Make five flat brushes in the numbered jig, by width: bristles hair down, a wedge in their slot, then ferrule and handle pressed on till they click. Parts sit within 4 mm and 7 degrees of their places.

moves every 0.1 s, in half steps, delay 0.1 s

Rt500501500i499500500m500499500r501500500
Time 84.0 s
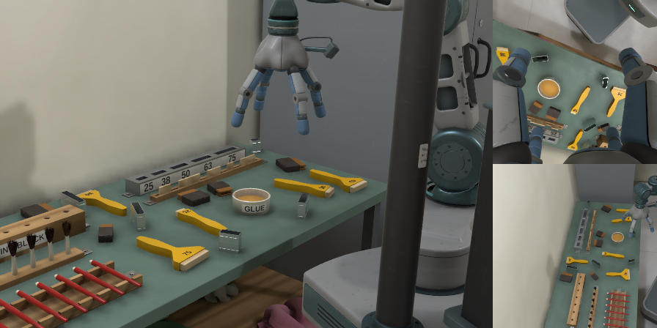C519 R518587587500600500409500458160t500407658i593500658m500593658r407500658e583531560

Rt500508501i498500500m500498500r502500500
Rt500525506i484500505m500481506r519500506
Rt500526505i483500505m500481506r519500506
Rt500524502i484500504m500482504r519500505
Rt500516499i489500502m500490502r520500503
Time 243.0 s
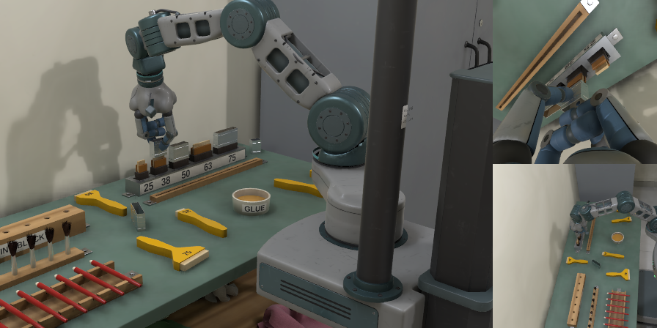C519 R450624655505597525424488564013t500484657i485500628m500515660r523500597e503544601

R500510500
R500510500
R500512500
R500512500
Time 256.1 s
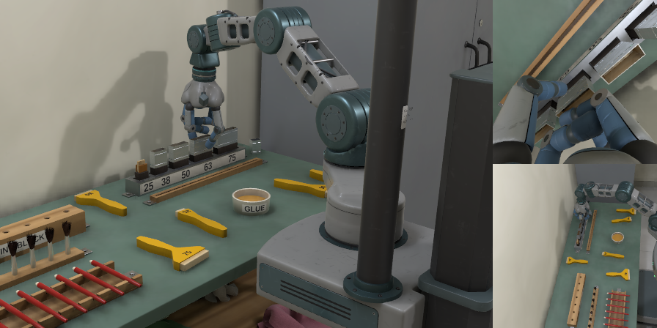C519 R474630684495600506426493567033t500472658i485500628m500524658r523500597e520551624

Rt500501500
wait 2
R500478500
R503458503501500499500
R518446518504506499500
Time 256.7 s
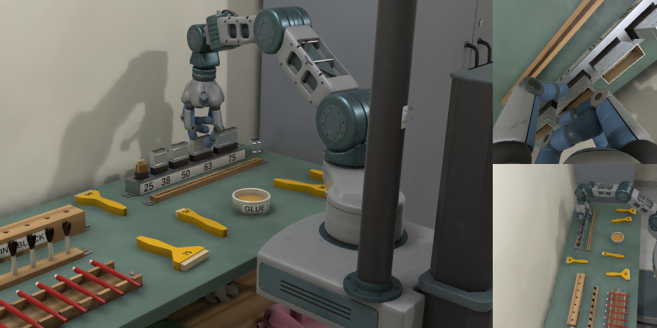C519 R474629684495600505426493567032t500474657i485500628m500524658r523500597e520551624

R537448537504512499500
R559464560507518499500
R572486572510522499500
R577504578511522500500
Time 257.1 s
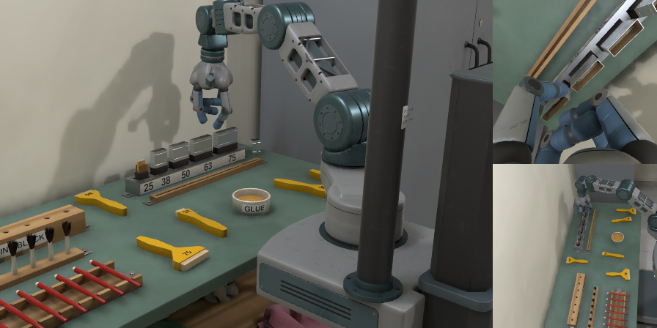C519 R479619690496600509430491571032t500474657i485500628m500524658r523500597e522549625

R577516581511522500500
R577526581511524500500
R572536575511524500500
R562546565510520501500
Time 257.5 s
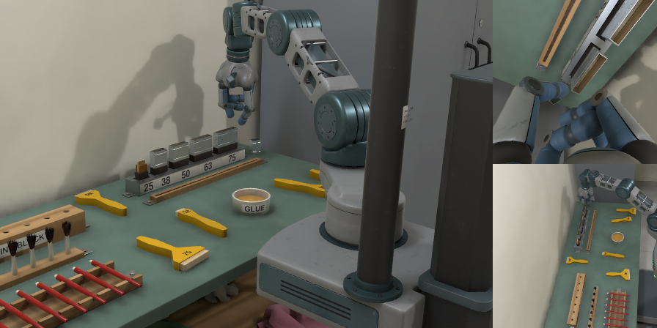C519 R498621709499598517445485582032t500474657i485500628m500524658r523500597e527554631

R551550554510516501500e523542526
R532546536507510501500
R515536518
R504520507503502500500
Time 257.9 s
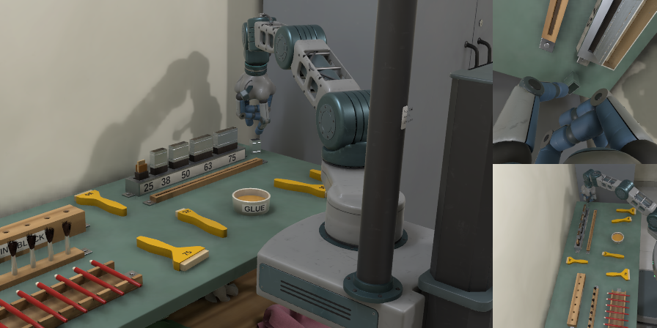C519 R509631720500597523455480587032t500474657i485500628m500524658r523500597e531563637

hold
hold
hold
R500510497
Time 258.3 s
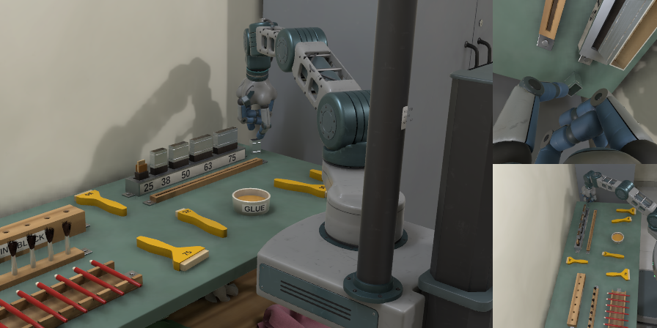C519 R510633721500597524456478587032t500474657i485500628m500524658r523500597e531564637

R500520497
R500530497
R499534499
R500530500
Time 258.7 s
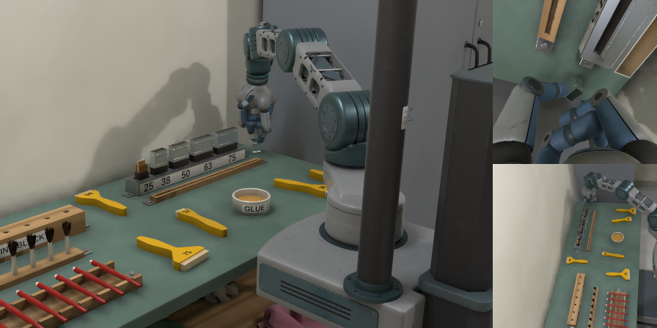C519 R510637721500597524456479587032t500474657i485500628m500524658r523500597e532564637

R500520500
R500510500
hold
hold
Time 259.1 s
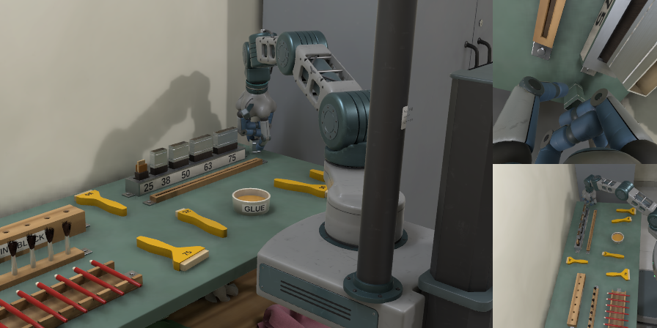C519 R510642721500597524456478587032t500474657i485500628m500524658r523500597e532566638

hold
Rt500510500m500492501
hold
Rm500492501
Rt500503500m500492499
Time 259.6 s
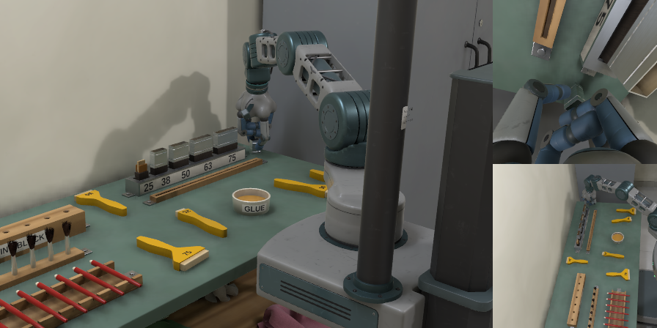C519 R510642721500597524456478587020t500481658i485500628m500519658r523500597e532566638

Rt500503500m500490498
Rt500505499m500489497
Rt500507498m500487496
Rt500508497m500484493
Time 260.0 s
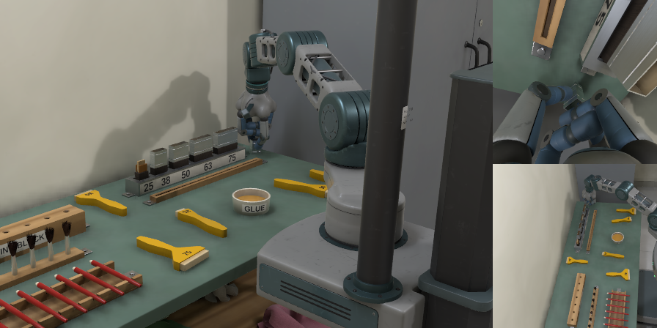C519 R510642721500597524456478587014t500482659i485500628m500515660r523500597e532566638

Rt500510495m500484492
Rt500511493m500485492
hold
hold
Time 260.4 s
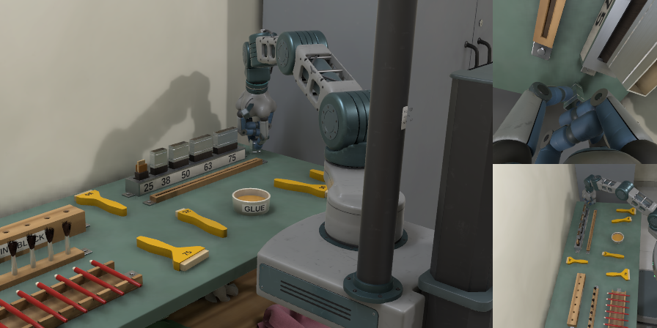C519 R510642721500597524456478587013t500483658i485500628m500515660r523500597e532566638

R499478499
R497454497500498500500
R492428491
R486414483499498499500
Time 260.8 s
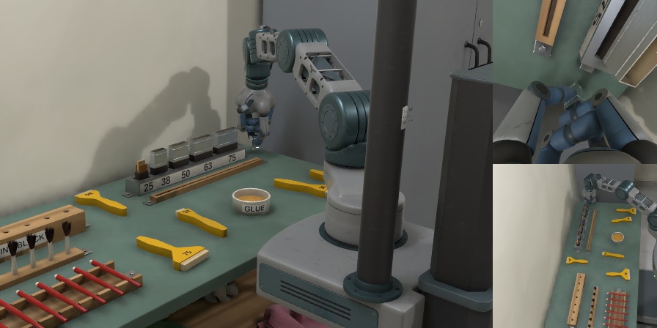C519 R510637721500597524455478587013t500483657i485500628m500515660r523500597e532564637

R470406467497496497500
R456408453497492497500
R444420440497490497500
R437432430497490497500
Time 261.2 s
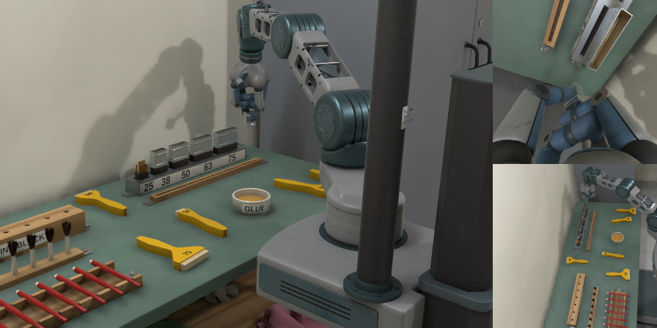C519 R504618714500597523452480585013t500483657i485500628m500515660r523500597e528554632

R430446423496490496500e463462455
R425458419496490496500e462470456
R423472416496488496500
R421480415494488494500
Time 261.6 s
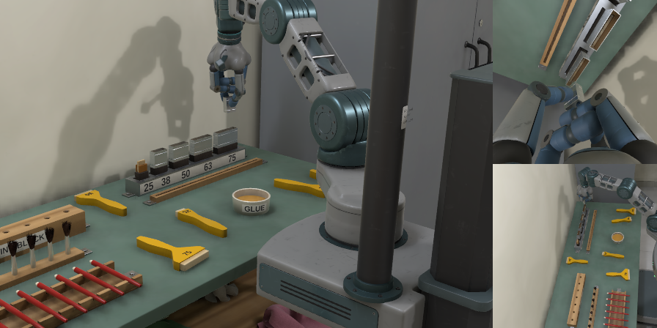C519 R490606699500598521445482582013t500483657i485500628m500515660r523500597e522545622

R421486415493488496500
R420494413494488497500
R424502415496488496500
R423506413496488496500
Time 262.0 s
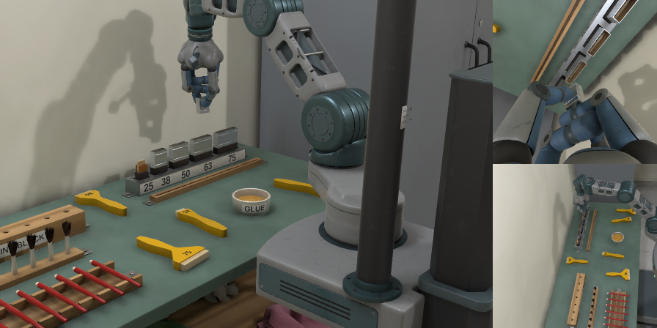C519 R473603680501598518438487577013t500483657i485500628m500515660r523500597e514540612

R420516413494488497500
R423522416496488499500
R425530419496488499500e468514476
R425538422494488497500
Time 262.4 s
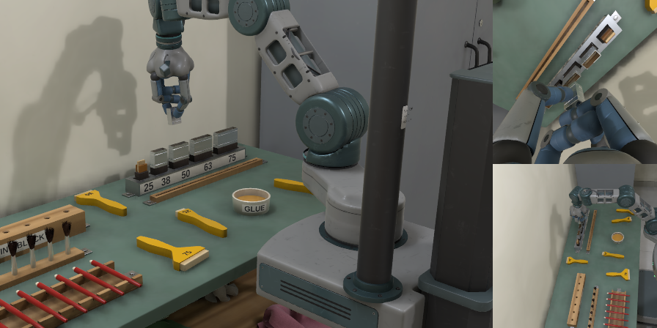C519 R456606662502599515431490572013t500483657i485500628m500515660r523500597e506539604

R438546432496490499500
R451552447497492500500
R470548467497494500500
R485538484
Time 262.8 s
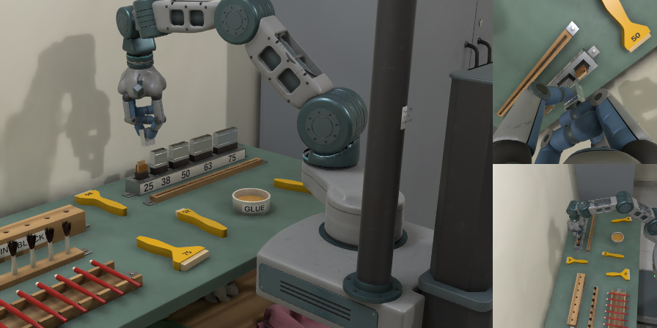C519 R442616647503599513425493566013t500483657i485500628m500515660r523500597e499543600

R496522496
hold
hold
hold
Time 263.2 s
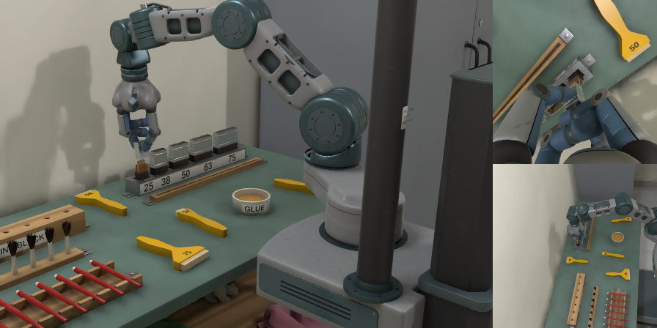C519 R440621645503599512425494566013t500483657i485500628m500515660r523500597e499545600

hold
R501502499504498504500
R501504499507498510500
R503502500510500513500
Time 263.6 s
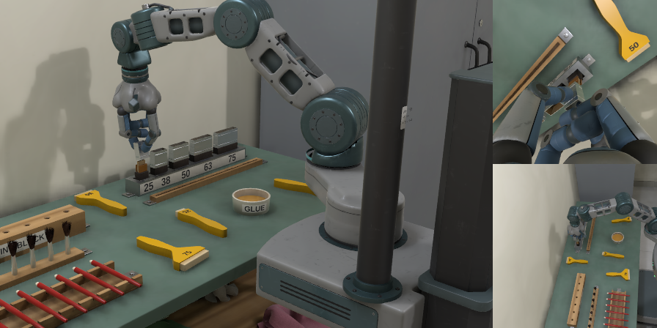C519 R440622645500599514424491565013t500483657i485500628m500515660r523500597e500544600

R501502499510500513500
R500502497510498513500
R501504499510498513500
R503506500
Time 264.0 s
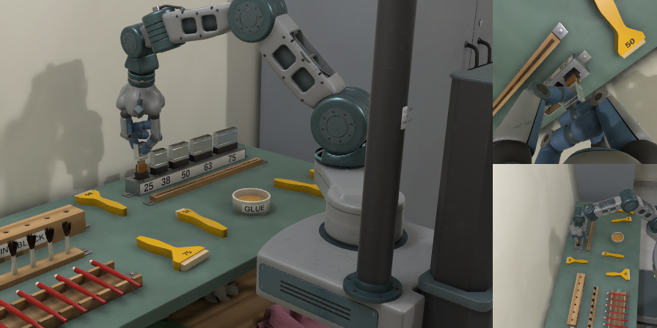C519 R440622645491597522425479563013t500483657i485500628m500515660r523500597e506541598

R500510500
R497510500
R500512500
R501510501
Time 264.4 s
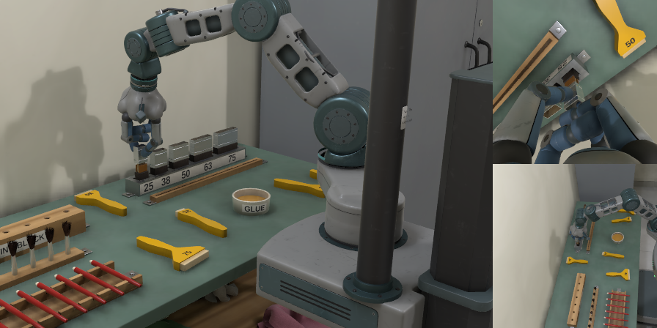C519 R440624645489597523426477563013t500483657i485500628m500515660r523500597e508540598

R500512500
R500512500
R500510500
R500510500e504508501
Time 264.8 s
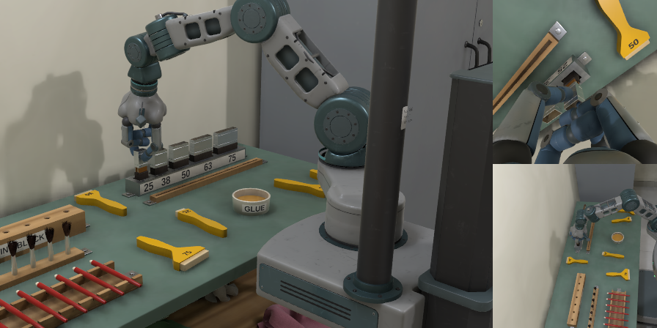C519 R440627645489597523426477563013t500483657i485500628m500515660r523500597e508541598

R500510500
R500512500
R500510500
R500512500
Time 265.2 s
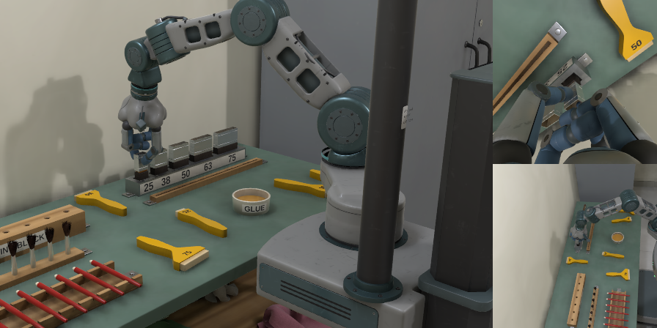C519 R440629645489597523426477563013t500483657i485500628m500515660r523500597e507543599

R500510500
R500512500
R500516500
R500500500t500500502m500495497
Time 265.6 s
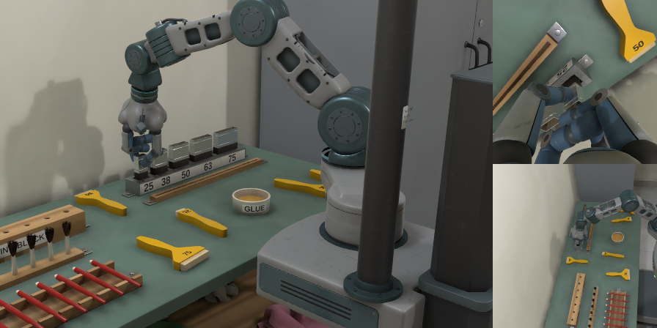C519 R440630645489597523426476563012t500484656i485500628m500516660r523500597e507543599

Rm500492496
Rt500499503m500490495
Rt500502501m500488494
Rt500504499m500487493
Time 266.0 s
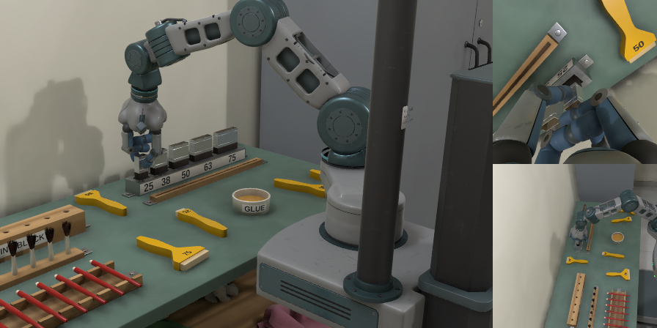C519 R440630645489597523426477563015t500481660i485500628m500515659r523500597e507543599

Rt500508495m500486492
R500500500t500489498m500497497
R500500500500500503500t500490498m500503499
R500498500t500490497m500508500
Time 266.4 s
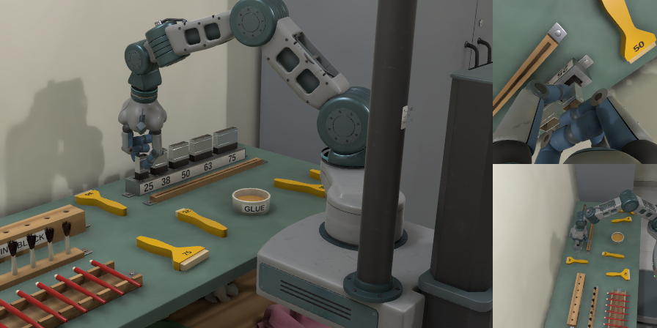C519 R440630645489597523426477563017t500476659i485500628m500513657r523500597e507543599

R500498500500500500500t500489500m500511502
R500500500t500497501m500506501
Rt500503501
Rt500507500
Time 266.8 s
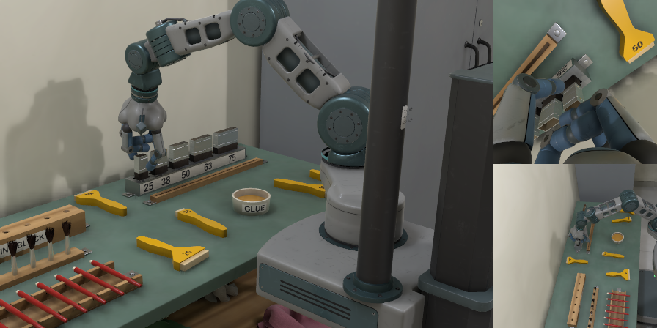C519 R440630645489597523426477563036t500467658i485500628m500522659r523500597e507543599

Rm500500499
hold
hold
Rt500501500
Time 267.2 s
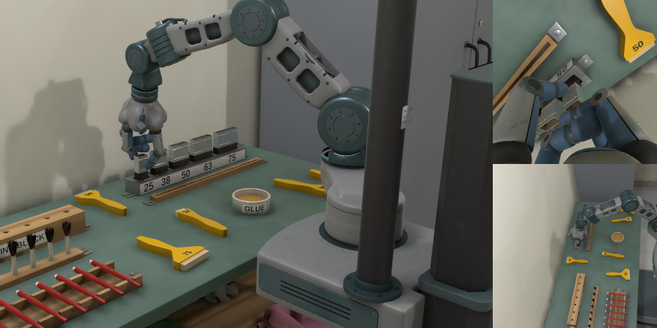C519 R440630645489597523426477563030t500473658i485500628m500522658r523500597e508543599

hold
R500494500
R500474500
R503456492499494499500
R510448468497482492500
R517454441493468484500
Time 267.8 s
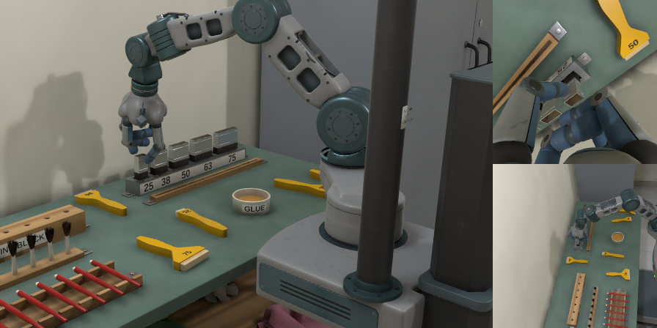C519 R441625644489597522425477561029t500474658i485500628m500522658r523500597e509541598

R522468414490454479500
R527482397487444476500
R532492390486438474500
R532498387482436476500
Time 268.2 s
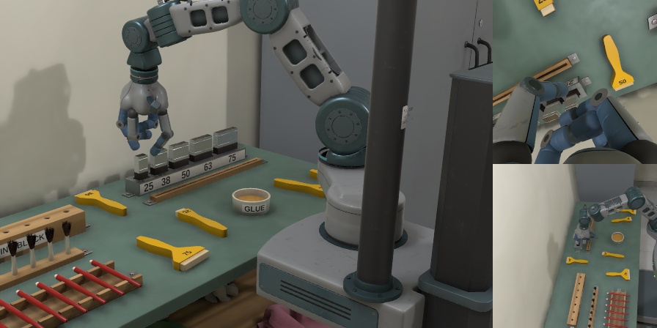C519 R445618627496599514407491536029t500474658i485500628m500522658r523500597e512535592

R532504387480436477500
R533510388479438479500
R532514390476438481500
R532518390473438484500e496506490
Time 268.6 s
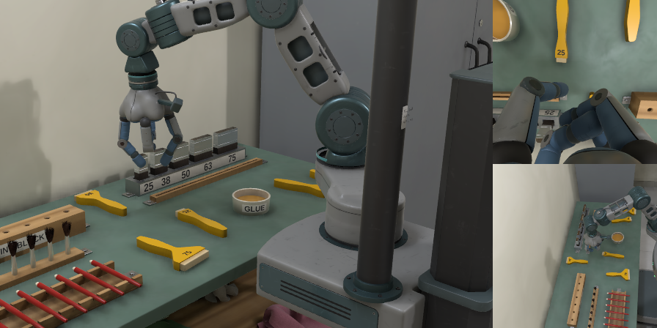C519 R452618603508600503401508490029t500474658i485500628m500522658r523500597e514532586

R532522390472438486500
R532528393470440487500
R529538393468442490500
R527546400469446491500
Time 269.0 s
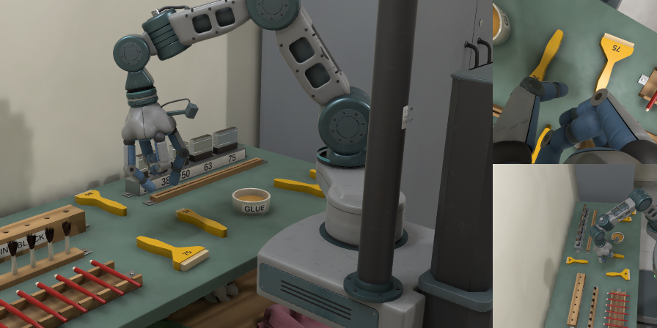C519 R459623580520597491417512446029t500474658i485500628m500522658r523500597e512533583

R524552414472454494500
R519556434477464497500
R513552459484478499500
R507538482
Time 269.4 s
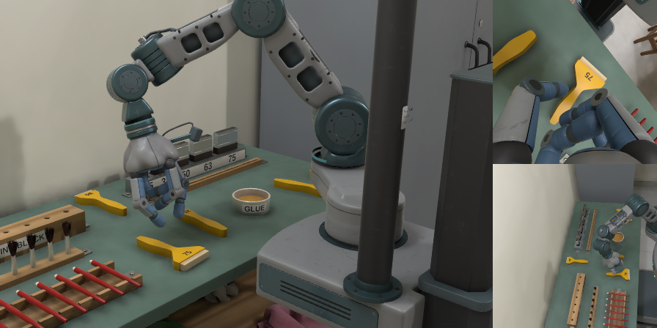C519 R464633562529594481440503420029t500474658i485500628m500522658r523500597e506536580

R503520494497498500500
R501506499
hold
hold
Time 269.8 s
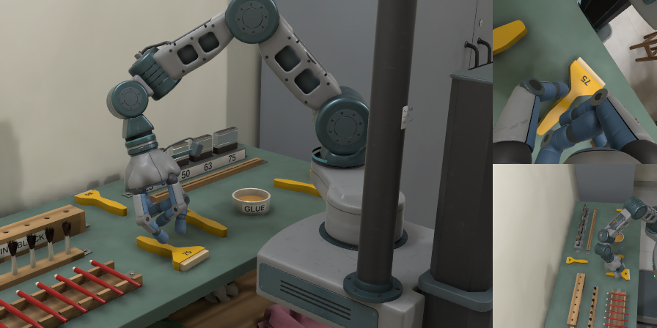C519 R465638559530593479444500417029t500474658i485500628m500522658r523500597e503538580

R499508499
R497518500
R497526500
R497530500500502500500
R500528500
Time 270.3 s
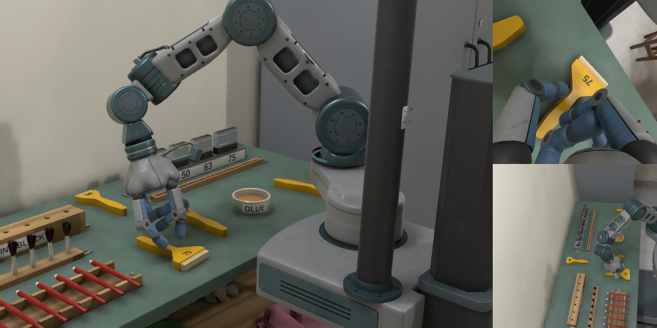C519 R465642559531593479444500417029t500474658i485500628m500522658r523500597e502540580

R500520500
R500510500500500500500
hold
R500500500
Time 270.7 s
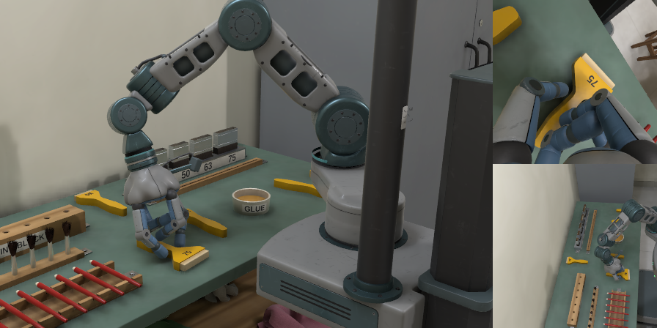C519 R465646559531593479443500418029t500474658i485500628m500522658r523500597e500542580

hold
Rt500512500m500492501
Rt500513500
Rt500510499m500492500
Rm500495499
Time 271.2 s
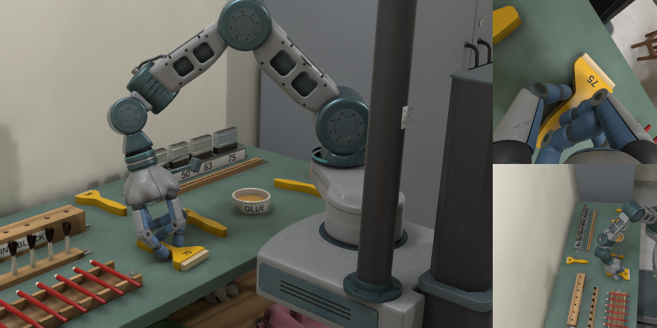C519 R465646559531593479443500418016t500482658i485500628m500517659r523500597e500542580

Rt500504498m500491497
Rt500506498m500487496
Rt500509497m500486495
Rt500511496m500484493
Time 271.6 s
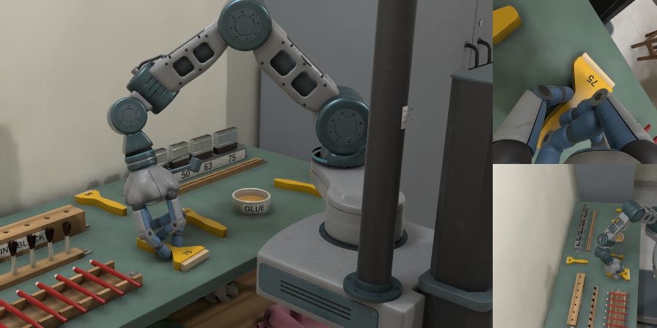C519 R465646559531593479443500418011t500484659i485500628m500514659r523500597e500542580

Rt500513494m500485492
Rt500514493m500486493
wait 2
R500476503
R503450508501500501500
R511430531507500510500
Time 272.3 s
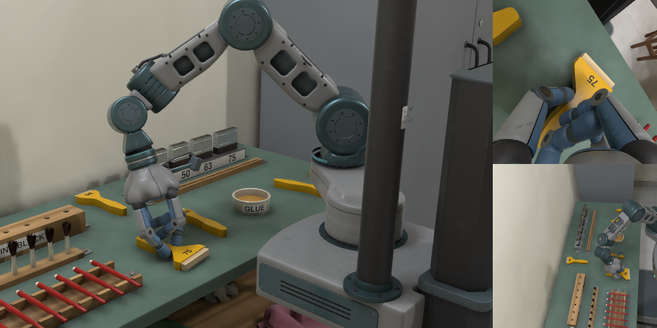C519 R465644559531593479443500418010t500486658i485500628m500516660r523500597e501541580

R520420557513500516500
R525422582518502521500
R528434596521502524500
R532446606522502528500
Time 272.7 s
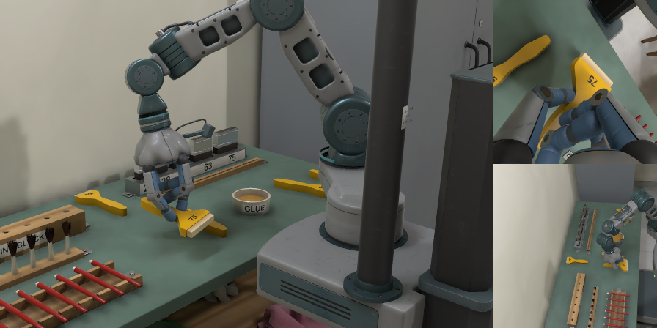C519 R468629571520597487442501418010t500487658i485500628m500516661r523500597e518531581

R532456612525502531500
R532462615527502530500
R531466616527502530500
R532472618527502533500
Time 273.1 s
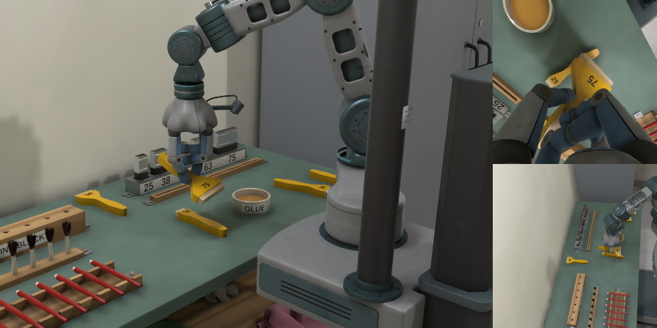C519 R474619594498600503441501420010t500487658i485500628m500516661r523500597e540525582

R533476619527502533500
R532478620527502533500
R531480622527502533500
R529482623527502533500
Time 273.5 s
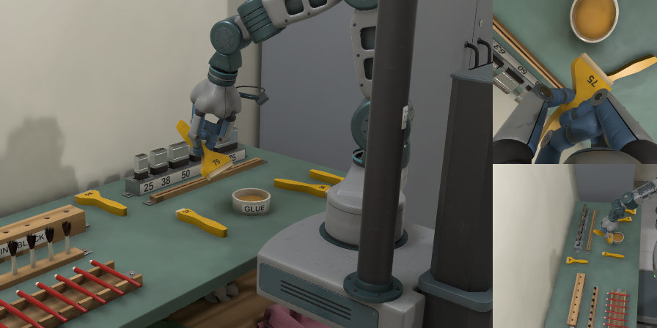C519 R480613620475594521439502421010t500487658i485500628m500516661r523500597e557522581

R529486623527502533500
R528488622525502534500
R526490623525502534500e521516524
R528492625525502534500
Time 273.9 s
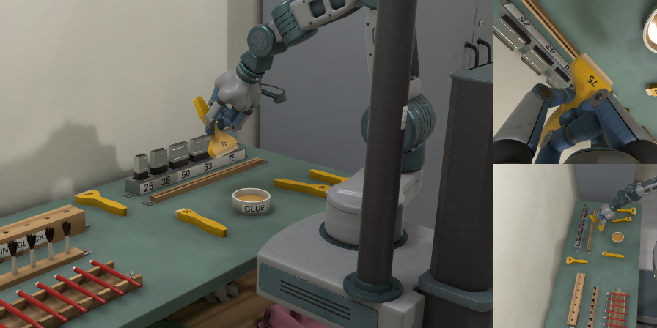C519 R486609647455581538438502422010t500487658i485500628m500516661r523500597e565522582

R528496625525500534500
R521498626524500535500
R518502626524502535500
R516504619522502531500
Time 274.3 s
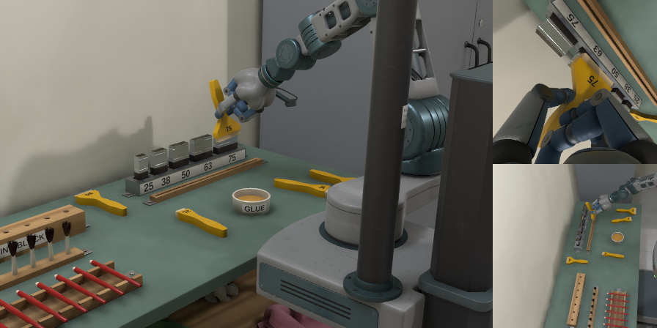C519 R491608673438560551437501422010t500487658i485500628m500516661r523500597e567528593

R509508606520502528500
R498512581514500520500
R493514552508500511500
R491508525504500507500
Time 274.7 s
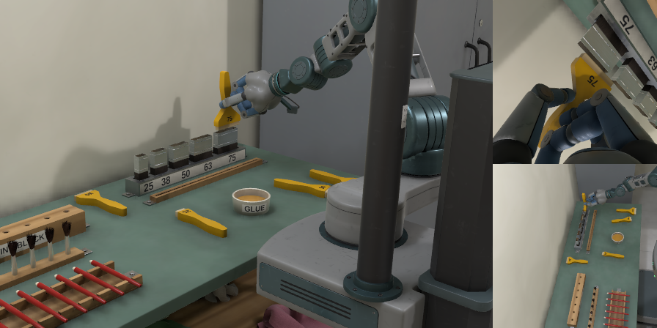C519 R493608695429541558436499423010t500487658i485500628m500516661r523500597e567539610

hold
hold
hold
hold
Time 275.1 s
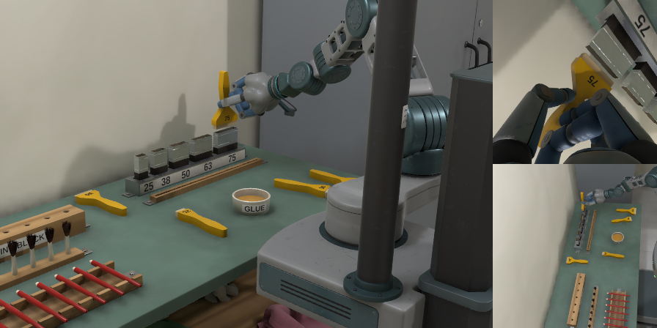C519 R492609699428537558437499423010t500487658i485500628m500516661r523500597e566541613

R501502501500498500500
R503504503499494501500
R506504503497492503500
R504504501497492503500
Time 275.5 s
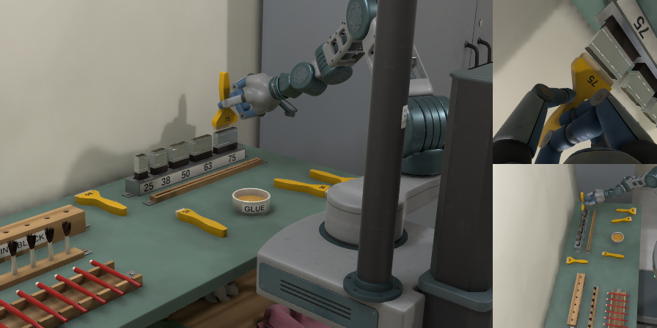C519 R492610699426537556439498421010t500487658i485500628m500516661r523500597e567542614

R504504501497494503500
R503504503499494504500
R501506501
R500510500500498500500
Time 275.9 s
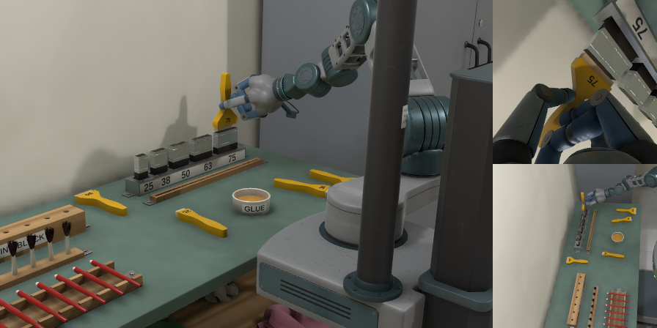C519 R492611699423536552442495418010t500487658i485500628m500517661r523500597e568545617

R499508499
R500510500
R500510500
R500510500
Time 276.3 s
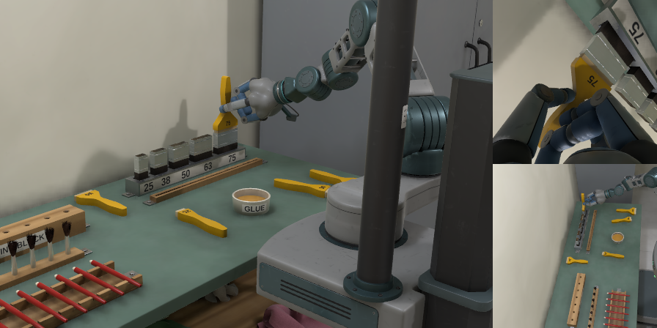C519 R493613699423537552443495418010t500487658i485500628m500517661r523500597e569546618

R499510499
R500510500
R500510500
R500514500
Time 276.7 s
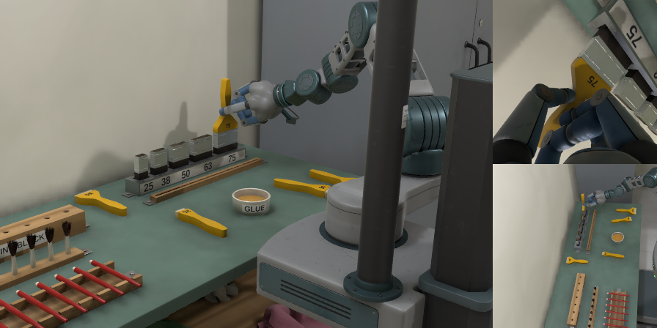C519 R492615699423536552443495418010t500487658i485500628m500517661r523500597e568547619

R500518500
R500522500
R499524499
R499522499
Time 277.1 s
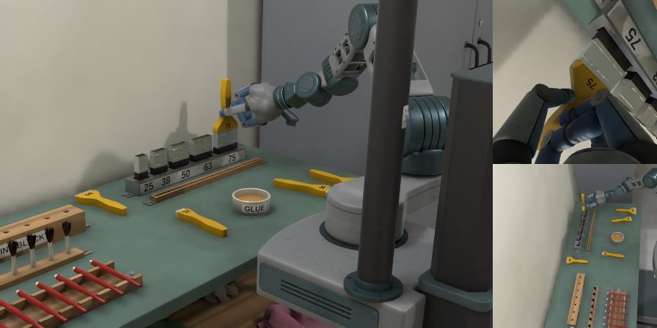C519 R493616699422535552443496418010t500488657i485500628m500517661r523500597e568548620

R500500500500500500500
R500500500499500499500t500498501
Rt500496501
R500502500499500499500t500496500m500484492
